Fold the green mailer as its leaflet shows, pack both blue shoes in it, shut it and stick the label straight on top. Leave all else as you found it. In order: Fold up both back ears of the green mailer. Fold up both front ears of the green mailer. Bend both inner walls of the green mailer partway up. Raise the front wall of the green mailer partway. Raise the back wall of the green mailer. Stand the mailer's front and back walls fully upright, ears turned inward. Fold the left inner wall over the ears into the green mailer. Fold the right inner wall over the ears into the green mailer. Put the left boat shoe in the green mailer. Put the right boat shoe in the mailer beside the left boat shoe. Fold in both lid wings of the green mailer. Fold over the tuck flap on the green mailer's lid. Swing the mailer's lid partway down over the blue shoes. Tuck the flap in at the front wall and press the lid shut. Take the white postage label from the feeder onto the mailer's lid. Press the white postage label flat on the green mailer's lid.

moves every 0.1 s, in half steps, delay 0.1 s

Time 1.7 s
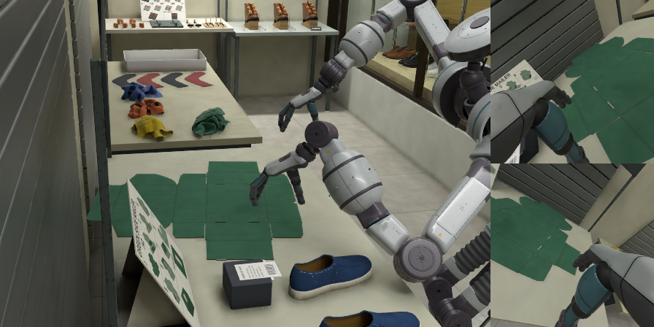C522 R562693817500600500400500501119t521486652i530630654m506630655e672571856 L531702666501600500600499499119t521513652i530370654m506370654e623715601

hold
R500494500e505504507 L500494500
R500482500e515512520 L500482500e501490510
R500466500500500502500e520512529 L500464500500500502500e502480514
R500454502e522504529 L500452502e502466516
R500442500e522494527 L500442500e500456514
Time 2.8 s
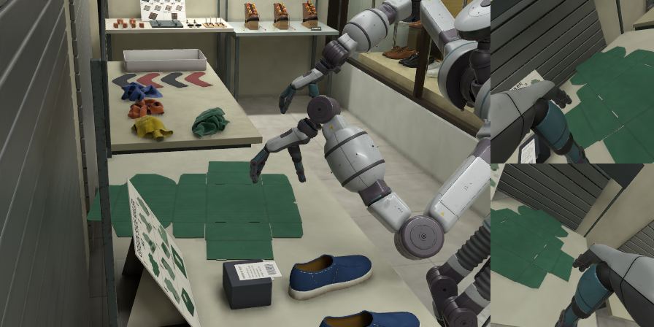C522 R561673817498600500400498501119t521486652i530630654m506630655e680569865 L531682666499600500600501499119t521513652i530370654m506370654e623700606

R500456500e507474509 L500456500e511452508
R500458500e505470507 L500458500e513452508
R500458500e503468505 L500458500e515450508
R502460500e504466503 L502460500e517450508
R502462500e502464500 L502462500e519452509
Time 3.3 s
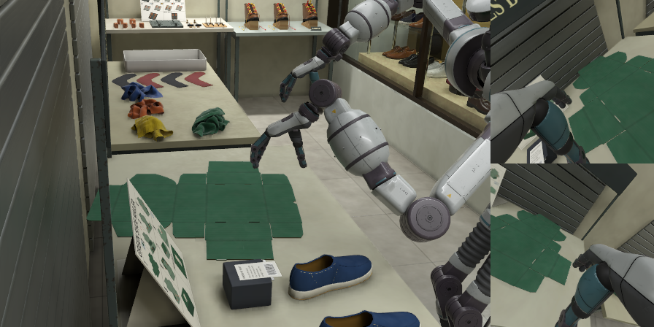C522 R561661817498600500400498501119t521486652i530630654m506630655e682562867 L531670666499600500600501499119t521513652i530370654m506370654e626687608

R500470500e497464495 L502472500e523456511
R500486498500500498500e489464492 L500488500500500498500e529462512
R500504500501500496500e488484496 L500508500501500496500e523482511
R500510500 L500514500e511500508
hold
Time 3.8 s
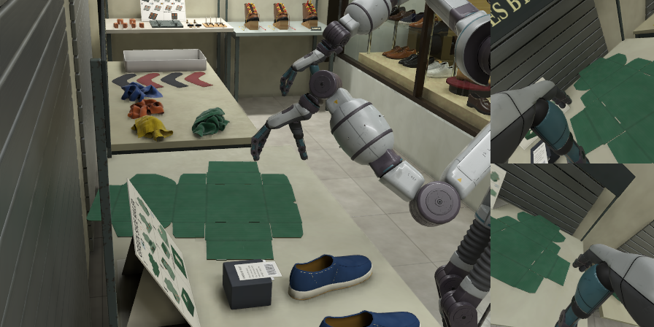C522 R562657817500600500400500502119t521486652i530630654m506630655e680553866 L531666666501600500600499499119t521513652i530370654m506370654e632677611

hold
hold
hold
B503498500
R498498500 B511494501
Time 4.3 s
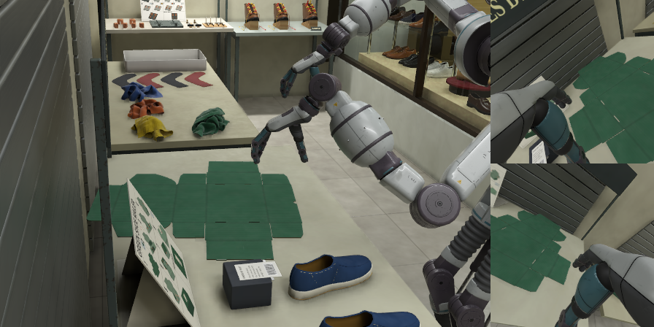C522 R562658817500600500400500501119t521486652i530630654m506630655e680554866 L532667666501600500600499499119t521513652i530370654m506370654e632678611

B522489503
B533484504
B543479505
B551476506
B556473507
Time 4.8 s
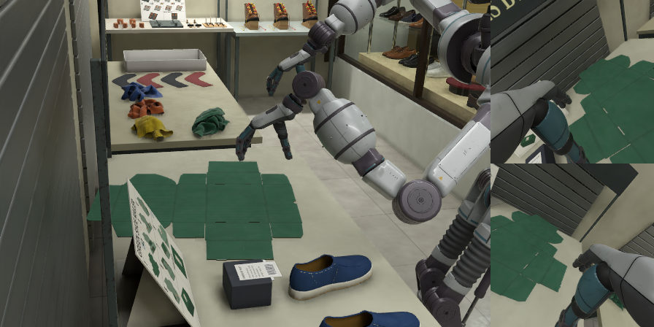C522 R546657822499600500400499500119t521486652i530630654m506630655e666554872 L517666671500600500600500500119t521514652i530370654m506370654e621678617

B559471507
B561470507
B561470507
B559471507
B555473507
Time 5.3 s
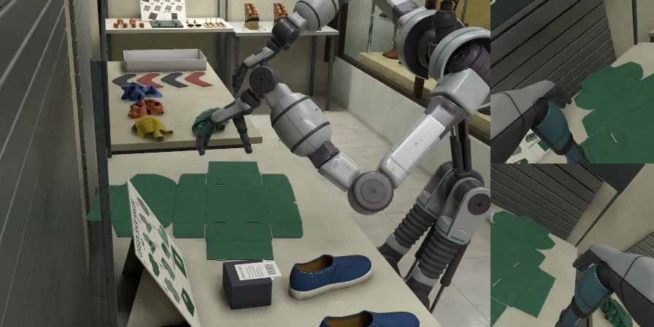C522 R511658834499600500400499498119t521486652i530630654m506630655e631554886 L486666682500600500600500503119t521514652i530370654m506370654e593678630

B550476506
B542480505
B532484504
B522489503
B511494501
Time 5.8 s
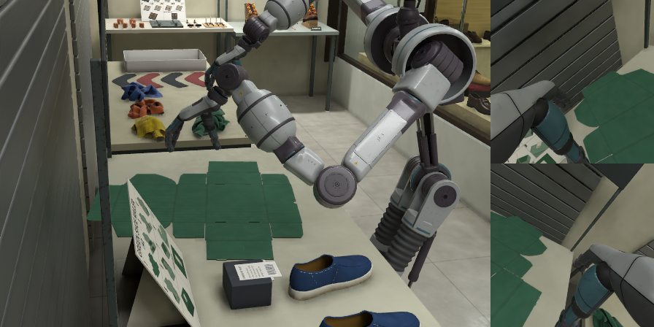C522 R485658841500600500400500496119t521486652i530630654m506630655e603554896 L464667689501600500600499504119t521514652i530370654m506370654e570678639

hold
hold
hold
hold
hold
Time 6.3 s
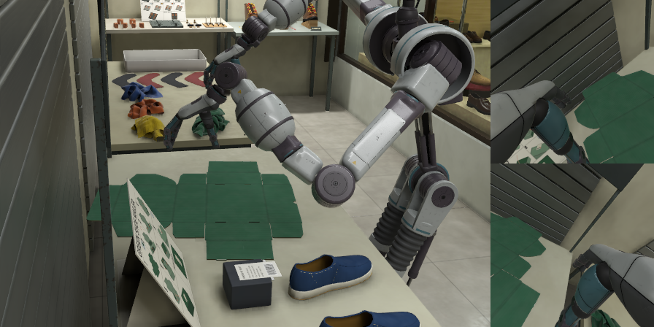C522 R485657841499600500400499496119t521486652i530630654m506630655e600554897 L464666689500600500600500505119t521514652i530370654m506370654e567678640

hold
hold
hold
hold
hold
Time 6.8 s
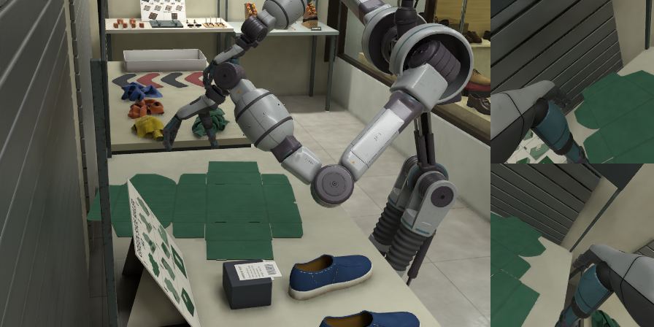C522 R485657841499600500400499496119t521486652i530630654m506630655e600554897 L463666689500600500600500505119t521514652i530370654m506370654e567678640

E501503
E508518
E517538
E523552
E521546
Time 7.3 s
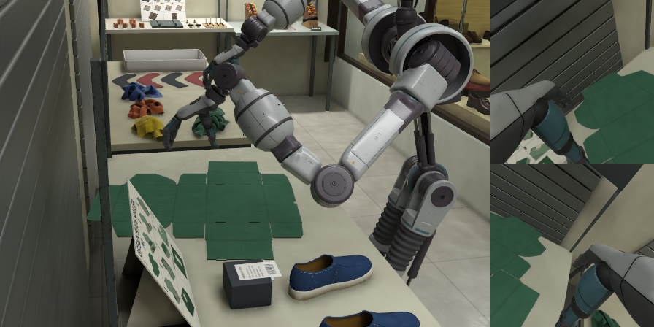C522 R485658841499600500400499496119t521486652i530630654m506630655e600554897 L463666689500600500600500505119t521514652i530370654m506370654e567678640

hold
hold
hold
hold
hold
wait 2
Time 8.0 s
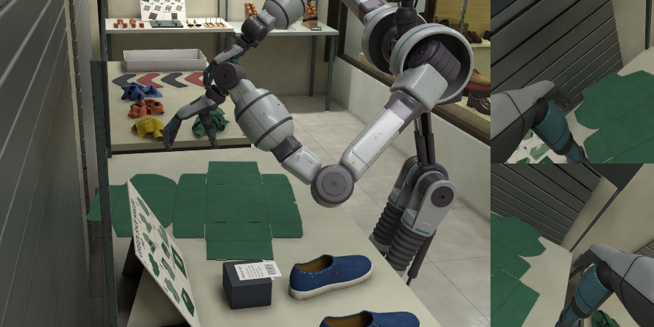C522 R485658841499600500400499496119t521486652i530630654m506630655e600554897 L463666689500600500600500505119t521514652i530370654m506370654e567678640

hold
R500498506
R500498513
R502496521501502502500
R503494530e524518516
R503492539501502502500e531528522
R503494545501502502500e535530523
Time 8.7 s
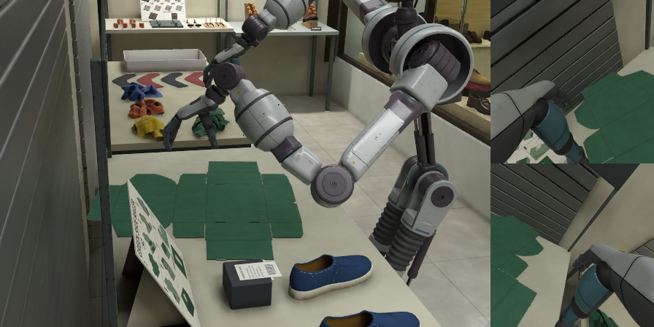C522 R485657845498600501400498497119t521486652i530630654m506630655e603556899 L463666689500600500600500505119t521514652i530370654m506370654e567678640

R504494549503502503500e537534524
R509500553503502503500e539542524
R509500553e542548525
R509502553501502502500e542556525
R510508551e541562525
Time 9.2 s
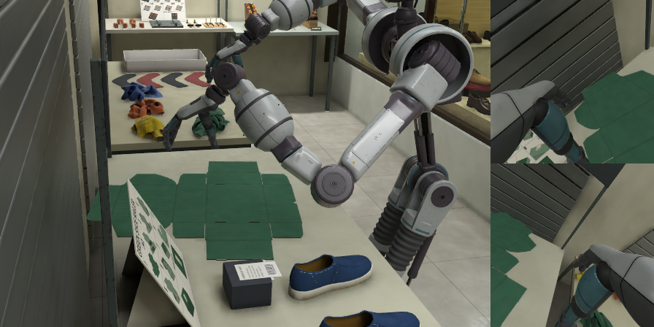C522 R486656858496600502400496498119t521486652i530630654m506630655e613566906 L463666689500600500600500505119t521514652i530370654m506370654e567678640

R509512547501500502500e537568522
R509520540e535578521
R508526534500496500500e531588516
R505526525498494499500e525588514
R502534513498492499500e514592508
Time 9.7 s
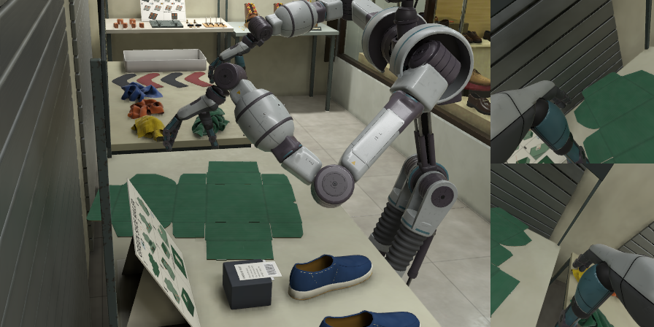C522 R489659870494600502400494498119t521486652i530630654m506630655e623586912 L463666689500600500600500505119t521514652i530370654m506370654e567678640

R496534501498492501500e510596503
R492534491498490501500e501598498
R489538480498486499500e490600493
R483532468498484501500e481592488
R477530458498482501500e474594482
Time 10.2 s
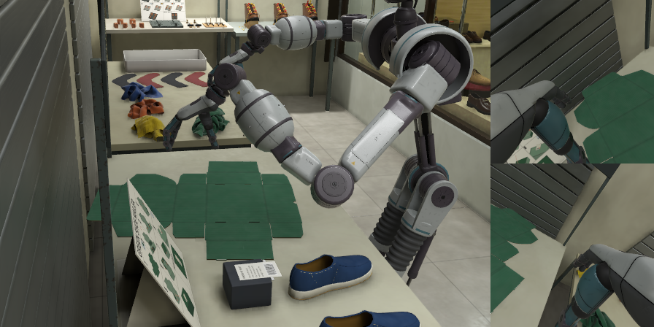C522 R488669870494600499401494489119t521486652i530630654m506630655e624611912 L463667689501600500600499505119t521514652i530370654m506370654e567678640

R475534451498482501500e467590477
R471524443498480501500
R471520437498480501500
R470516434497480503500
R470510434499480504500
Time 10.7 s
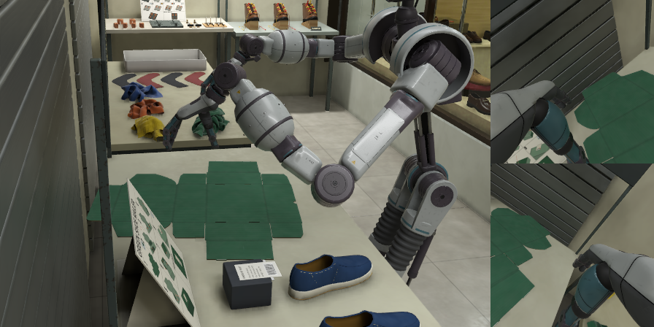C522 R481676856494600496404493472119t521486652i530630654m506630655e615633906 L463666689501600500600499505119t521514652i530370654m506370654e567678640

R472506435499480504500
R474504436501480504500
R476500441501482504500
R479498446499484504500
R483498453499488504500
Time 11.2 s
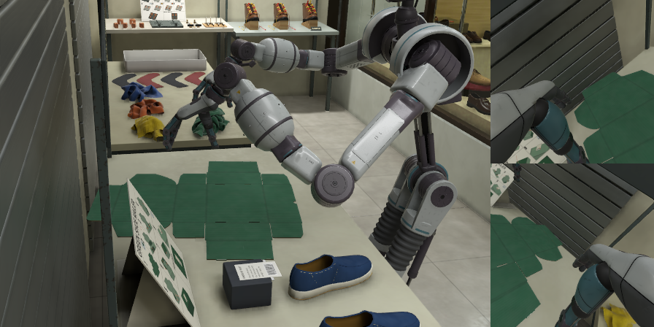C522 R474678839491599495411490455119t521486652i530630654m506630655e604645898 L463666689500600500600500505119t521514652i530370654m506370654e567678640

R484496462501490502500
R488496471501492502500
R494498479499494502500
R497500491
R499498498
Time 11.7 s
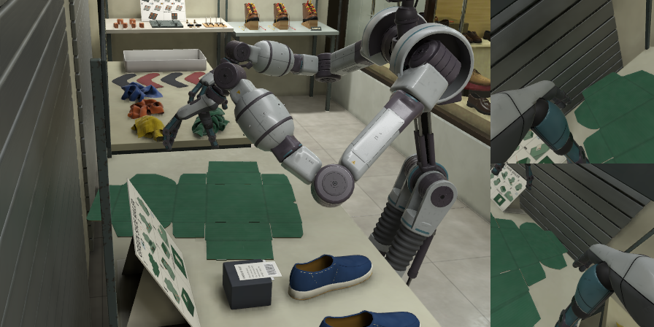C522 R470677829490599494416488447119t521486652i530630654m506630655e597650894 L463666689500600500600500505119t521514652i530370654m506370654e567678640

hold
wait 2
Li499500500m500504500
Li497500500m500529496
Li494500499m501562475
Li493500499m502564452
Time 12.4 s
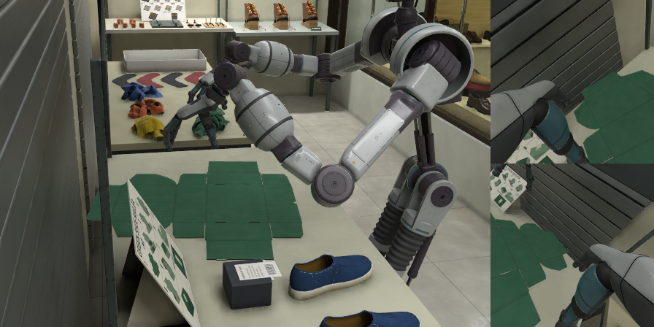C522 R470677829490599494416488447119t521486652i530630654m506630655e597650894 L463666689500600500600500505119t521514652i529370654m506379654e567678640

Lm502541448
Lm502516468
hold
Lm501502493
Lm500501494
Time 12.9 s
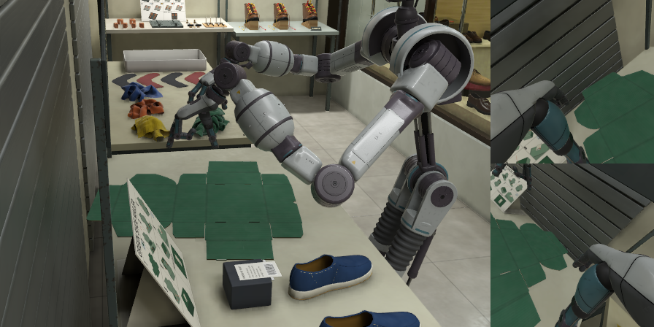C522 R470677829490599494416488447119t521486652i530630654m506630655e597650894 L463666689500600500600500505086t521514652i522371653m508445599e567678640

hold
hold
hold
Ri499500500m500498500
Ri497500500m500476498
Ri494500500m500446482
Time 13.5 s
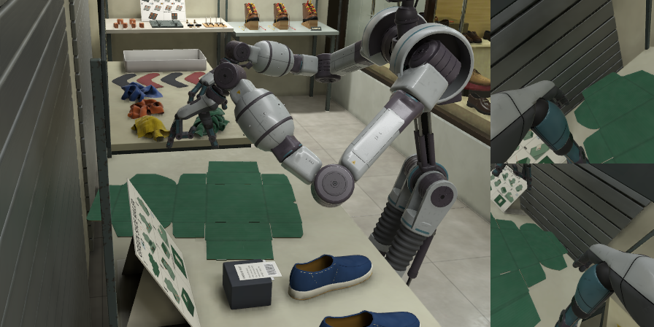C522 R470677829490599494416488447119t521486652i529630654m506629654e597650894 L463666689500600500600500505085t521514652i522371653m508446593e567678640

Ri493500499m502433454
Rm503451448
Rm502478462
hold
Rm500498492
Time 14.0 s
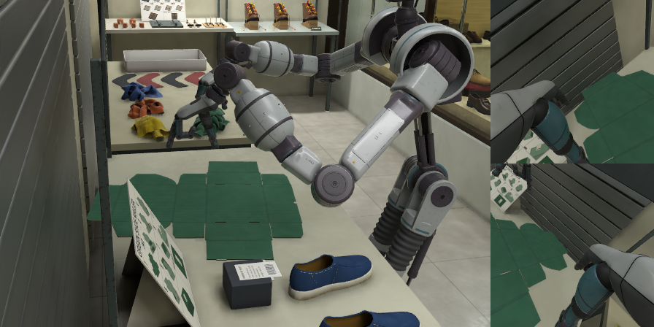C522 R470677829490599494416488447083t521486652i522626654m508555600e597650894 L463666689500600500600500505085t521514652i522371653m508446593e567678640

Rm500500494
hold
hold
hold
R493512488498490501500t500503501i499496501 L502514494503514503500t500497501i499510502
R487524475495480503500t500506501i499493500 L503530489505530506500t500493501i500514502
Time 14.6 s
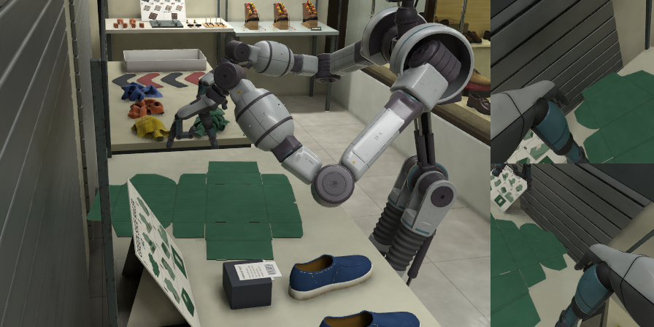C522 R470677829490599494416488447083t521486652i522626654m508554593e597650894 L463666689500600500600500505085t521514652i522371653m508446593e567678640

R485532468495474503500t500510501i500490500 L505542485506536506500t500490501i500515501
R483528468495472503500t500511500i500491499 L503538482508536509500t500489500i500512500
R483530468495472503500t500511500i500491500 L505538485508538509500t500490500i500511500
R482532469493474502500t500510500i500491500 L505540485508538507500t500490500i500511496
R482530469493474504500t500510500i500490495 L504538487508538507500t500490500i501511490
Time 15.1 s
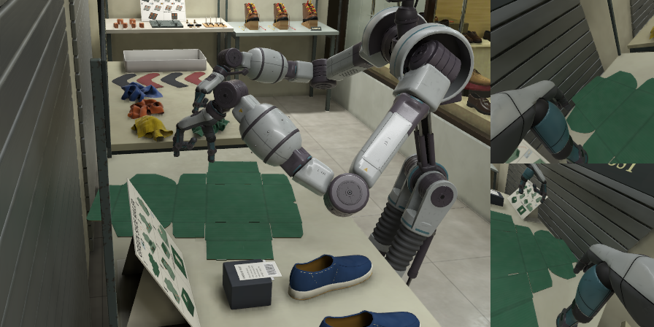C522 R466684821489599487430483431063t522500653i521612655m508554593e591656887 L464675686495600505597506475061t522500653i522391654m508446593e578682632

R482530469494474505500t500510499i501489489 L504540487506536506500t500490499i500505493
R483532468495474503500t500510494i500495493 L503540484506536506500t500490494i501504492
R481530467495474503500t501511487i501496492 L503540484508538507500t502489487i501502495
R480532469495474503500t502510497i501494499m500500499 L503538484508536507500t501490497i501507497m500500499
R482530469495474503500t499495505i500499498m501500500 L502540486508536507500t499503504i500500499m500500501
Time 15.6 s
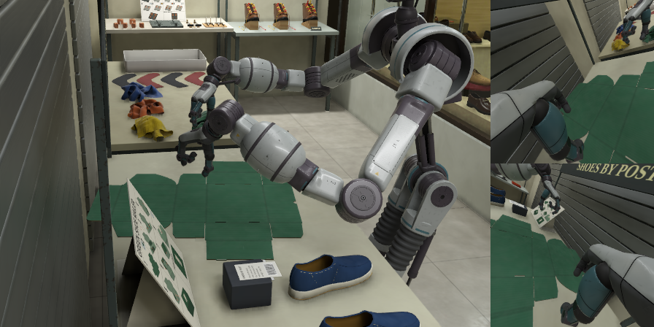C522 R461692813491597479448477417039t522517647i522598645m508554593e583663878 L465685683493599513582514445038t522484648i523404643m508446593e585683626

R482530469493474502500t499495505i500500498 L502538486508536507500t500501499m500500501
R482532469493474502500t500499494i500502497m500500501 L502538486508536507500t500496496i500502500m500500499
R480532469495474503500t501510493i501496500m499500500 L502538486506536508500t500485494i501511498m500500496
R480532469495474503500t501518494i502487497m500500496 L502540486506538506500t499501497i500499499m500500499
R480530469495474503500t500501495i500501500m500500501 L504540487506538506500t500502499i500497500m500500501
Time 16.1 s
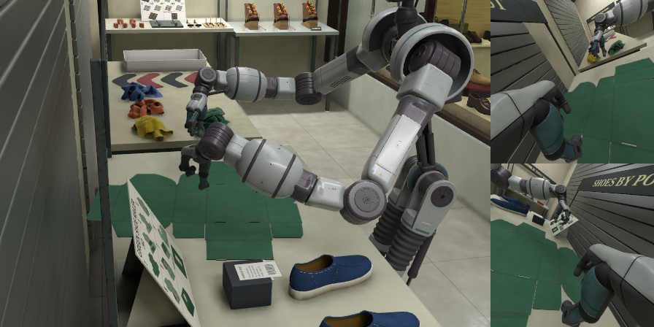C522 R457700804494596472470471409035t523519645i523595642m508554593e572667866 L466695680492597522559523423029t523477644i524409642m508446592e586683625

R482532469495474503500t500500499i500499499m501500500 L502540486506536506500t500499499i500501499m500500499
R482534469495474503500t500504498i500496498m500500497 L502540486506536506500t501502497i500497500m500500501
R481538467495474503500t500496500i500503500m500500501 L502540488506536506500
R482548469497476503500t500495498i499507501 L502544488505538506500m500500502
R485562474497480503500 L502554488505536506500t500502499
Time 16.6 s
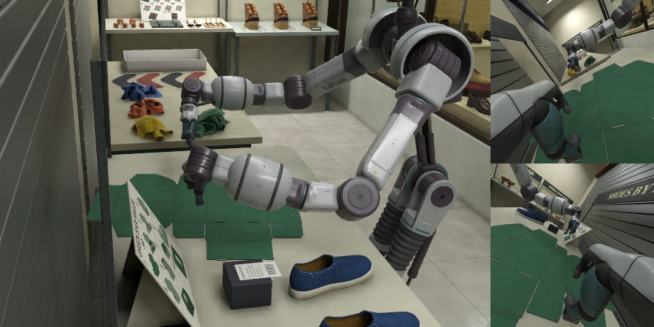C522 R452709796499594465493465406023t523527642i524588640m509554590e560667852 L466705677494595531529531409032t523478641i524406641m508446592e581681627

R490572484498486501500 L502572488505532506500
R495574490 L502590492503526503500
R497562497t499499500 L501588496501514502500
R499546502t500500499 L501572498
R502524501 L500544500
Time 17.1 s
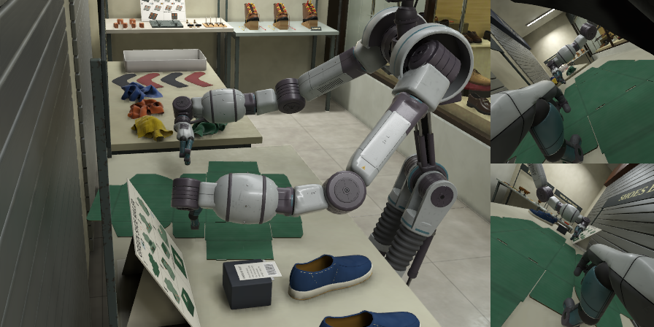C522 R450726792502593463504463407035t523520640i523597642m509554593e552667839 L467724674499593536504536407035t523480640i523404641m508446593e574680634

R502508501 L500514500498500499500
R500500500 L500500500
hold
hold
hold
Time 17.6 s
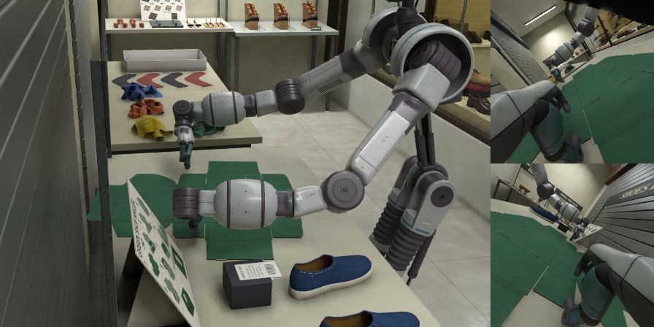C522 R450729792502593464504464407035t523520639i523597642m509554593e552668838 L467730674499593536504536407035t523480640i523404641m508446593e573680636

R498512499 L501510498
R498524499 L502524499
R498526499 L502526501
R496518499 L499518502
R499508498
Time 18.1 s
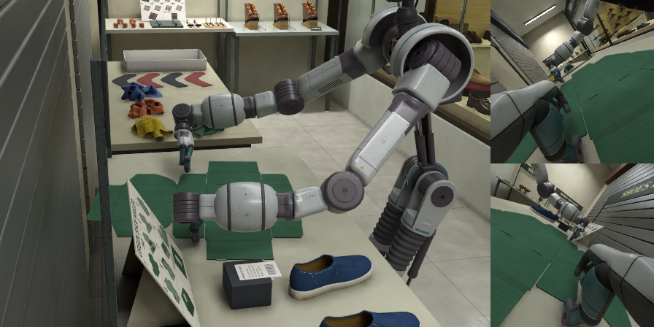C522 R450733792502593464504464407035t523520639i523597642m509554593e551668836 L468734674499593536504536407035t523480640i523404641m508446593e573681636

hold
L502504501t499501500
hold
hold
R499504502
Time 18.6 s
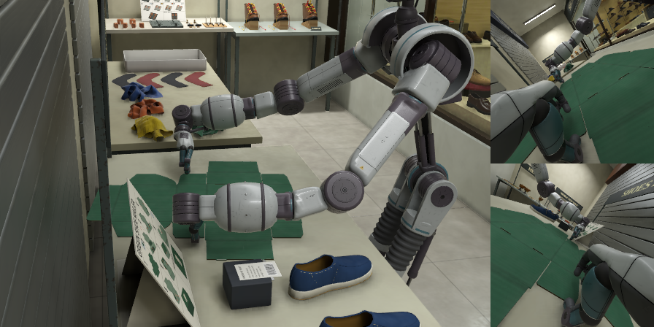C522 R450734791502593464504464407035t523520639i523597642m509554593e550668835 L467734674499594535504535406034t523480639i523404641m508446593e573681637

R499506502
R498506499
Rt500499501
Rt500498501
hold
R501504498 Lt501502500
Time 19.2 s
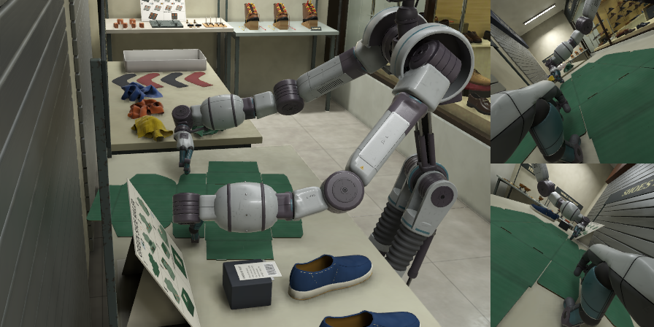C522 R450735792502593464504464407034t524521639i523597642m509554593e550667835 L468734674499594535504535406034t522480639i523404641m508446593e573681637

R500504494 L498504506
R501506490t499498502e499502502 L499506510t501502501
R500506485e499504502 L500506513
R500506485 L500508513
R500508487t500499501 Lt501500501
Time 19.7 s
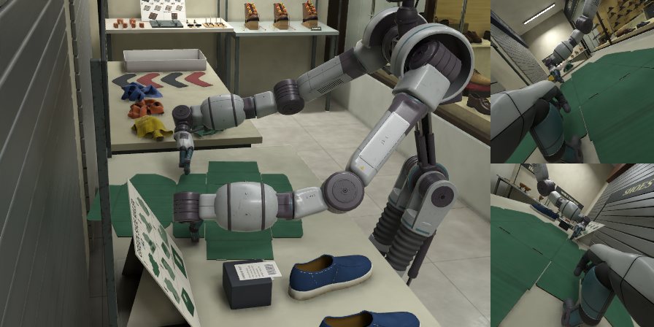C522 R450734790501594465504465406036t523519640i523597642m509554593e550667836 L468734675498594535504535406036t522481640i523404641m508446593e573681637

hold
L497510510
Rt500501500 Lt502498500
hold
R499506489t500502500 L499506510
R499500489 L499500510t501498500
R499494489t501502500 L501494511t501497500
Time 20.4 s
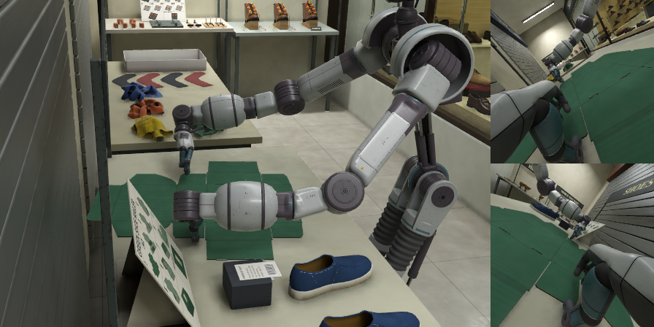C522 R450734790501594466503465406037t523518640i523597642m509554593e551668836 L467734676498594534504534406036t523482640i523404641m508446593e573682637

R501486490 L501486511
R502476488t501504499 L499476510
R502470488t500505498 L499470510t499494498
R502480488 L501482511t498493497
Rt500506498 Lt497493497
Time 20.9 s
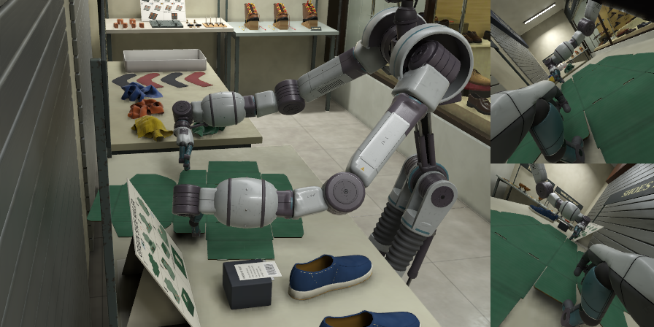C522 R450729790501594465504465406038t523517641i523597642m509554593e552668838 L467728676498594534504535406038t525483641i523404641m508446593e574682636

Rt500506498 Lt497493497
Rt500506497
Lt497493497
R502500488t500507497 L498498512t496493497
R502482480 L499482518
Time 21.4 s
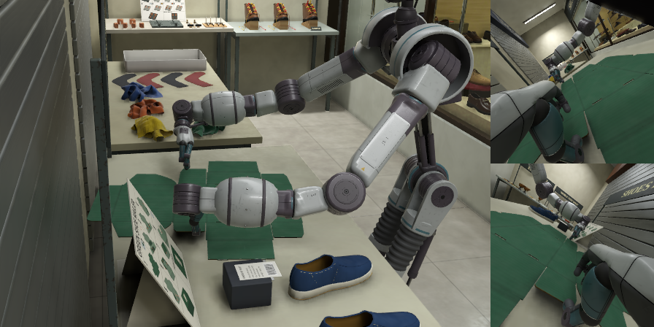C522 R450728790501594465504465406036t523518640i523597642m509554593e552668839 L468728676499594534504534406036t525481640i523404641m508446593e574682635

R503460470t500506497 L498464529
R503448457t500507497 L499454537
R505452449 L499454546t496493498
R502462444 L498462548t497495499
R502468438t500501500 L496466553
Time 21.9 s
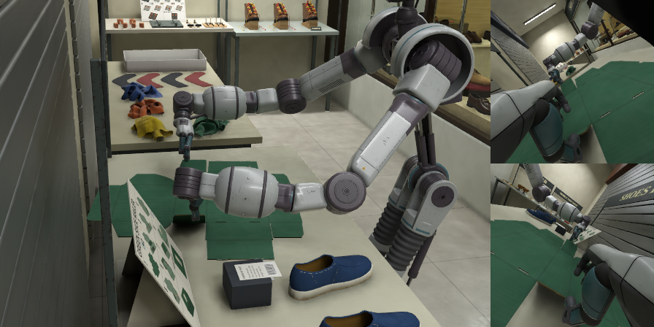C522 R450717783501594465504465406031t522524637i523597642m509554593e553668840 L467717682498594534504534406032t522477638i523404641m508446593e574681635

R504480432t500500501e496504486 L495476559t499498500
R503494430498500499500t500499502e497508482 L495484563t500499501
R498506430502506501500t501498502 L495498565502500501500t500501502
R497516434506516500500t500498502 L495510563498500499500t500502502
R497520441509526499500t499498502 L498516560494500500500t500502502
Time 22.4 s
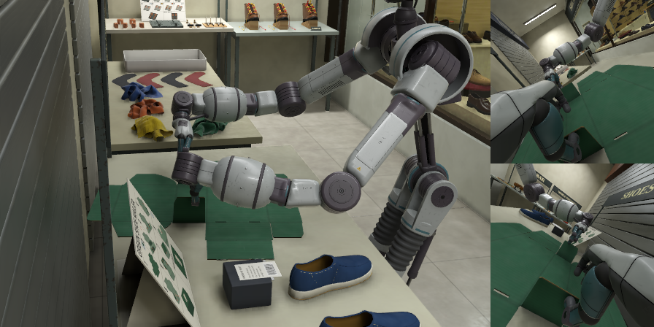C522 R451714766501594466501466406033t523522639i523597642m509554593e553670837 L466713697499594534504535406031t521476639i523404641m508446593e572683640

R495522446511532499500 L499522558489500501500t500502501
R494524450513534500500 L499528558485500500500
R491524453515534498500t500499500 L498528560484500499500
R493530456513534498500 L497532558483500501500
R494534458511534497500 L498538554483500501500
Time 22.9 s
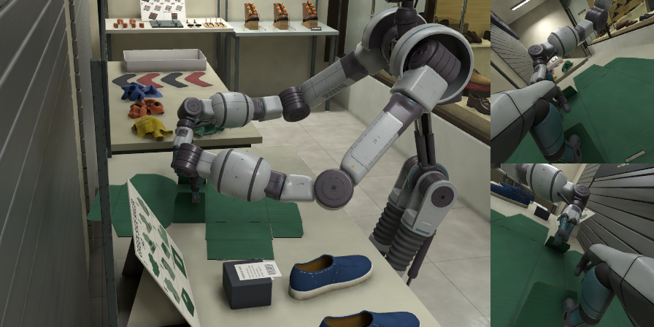C522 R448719753495598479473478406036t522519640i523597642m509554593e556675836 L466719712499597523504523403034t521480640i523404641m508446593e570684647

R495542461511530497500t501501499 L499544546485500500500
R494544465509524498500t502501499 L499546539490500499500t499500499
R496546472504514499500 L500546529
R499540481 L501536517
R501502502499498502500 L500504500t501499499
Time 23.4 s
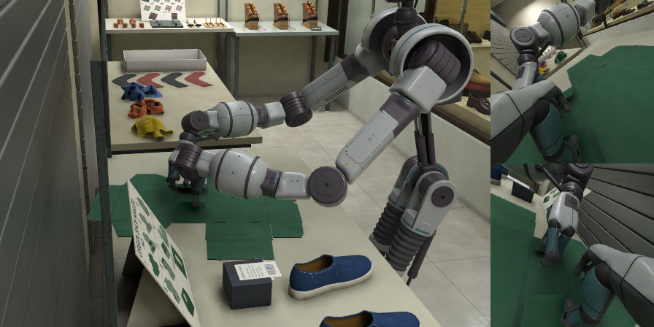C522 R447730745494599487455486412035t523520639i523597642m509554593e557679831 L466731722500599514504514401034t520480639i523404641m508446593e567685655

R501464523498494501500e498484527 L500472485t501499500
R503444539493484504500 L501452469506500502500
R510452543488472505500 L505452457510500501500t501500500
R511466545486464504500 L504458447517500499500
R507470544484464504500t500499501 L502460440519500499500
